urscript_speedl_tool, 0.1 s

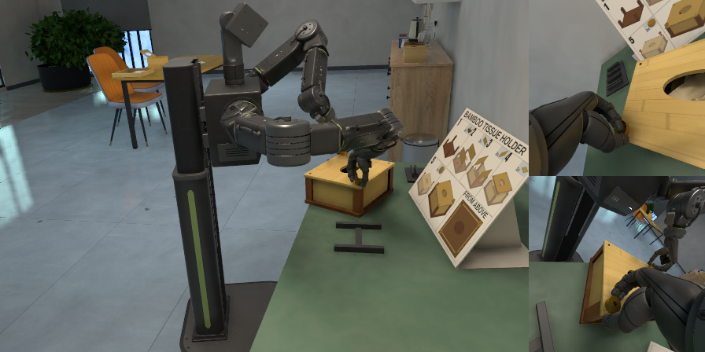R 233 483 1144, 1 100 0, -37 0 93, 32, tips 13 17 104, 19 62 105, 5 61 105, -8 33 55, -18 33 50. L 230 480 1396, 0 100 0, -99 0 -11, 8, tips 12 -24 105, 17 -37 94, 5 -54 104, -8 -36 47, -18 -35 43. Base. Camera 592, -2 37 93, 100 6 0

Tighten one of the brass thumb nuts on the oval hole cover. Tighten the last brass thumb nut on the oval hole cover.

speedl(in_tool([0.000, 0.000, 0.000, 0.00, 0.00, 0.00]), a=5) # right
rq_move(184) # right
set_thumb([0.000, 0.000, 0.000]) # right
set_index([0.000, -0.061, 0.000]) # right
set_middle([0.000, 0.000, 0.000]) # right
set_ring([0.000, 0.000, 0.000]) # right
set_little([0.000, 0.000, 0.000]) # right
speedl(in_tool([0.000, 0.000, 0.000, 0.00, 0.00, 0.00]), a=5) # left
rq_move(255) # left
set_thumb([0.000, 0.000, 0.000]) # left
set_index([0.000, 0.000, 0.000]) # left
set_middle([0.000, 0.000, 0.000]) # left
set_ring([0.000, 0.000, 0.000]) # left
set_little([0.000, 0.000, 0.000]) # left
set_base([0.000, 0.000, 0.00])
